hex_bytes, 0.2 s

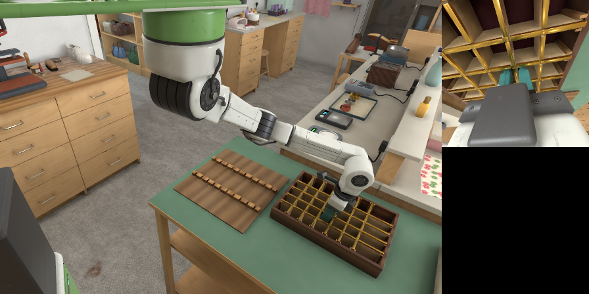R 404 749 645, -13 99 10, -61 0 -79, 18. Base. Camera 1616, 3 59 81, 100 -4 0

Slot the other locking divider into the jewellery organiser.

7F98097D5800800800CF5800800800
